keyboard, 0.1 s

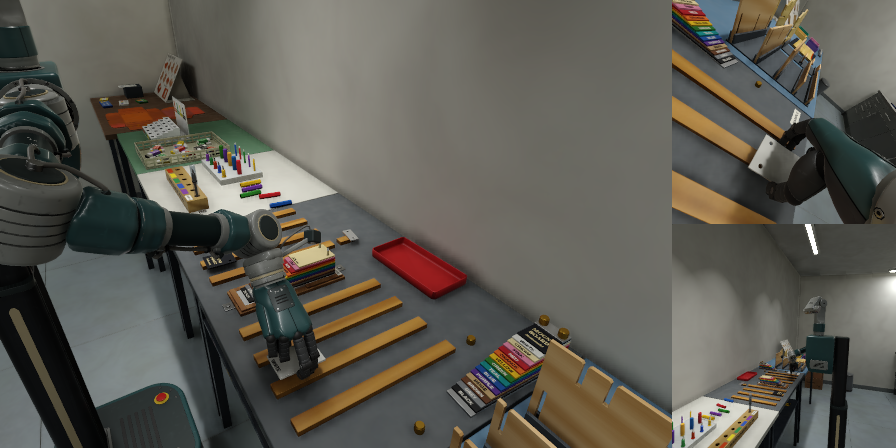R -68 537 517, 1 100 -1, 52 -2 -85, 56, tips 15 11 125, 24 82 125, 6 81 125, -9 40 63, -21 39 57. Base. Camera 598, 0 47 88, 100 0 0

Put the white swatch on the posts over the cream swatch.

> a1 r11 w18 x4
